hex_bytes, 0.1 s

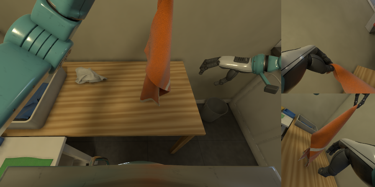R 285 376 353, -28 94 19, -78 -34 53, 60, tips 15 9 124, 21 85 126, 4 85 125. L 71 95 449, 17 91 38, -38 42 -83, 0, tips 15 -38 126, 21 -52 126, 5 -51 127. Base. Head 0 54. Camera 758, 0 81 58, 100 0 0

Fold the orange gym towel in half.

8008008008008008005F4800800800800800800800800800800800800800800800FFF800800800800800800800800800800800800800800
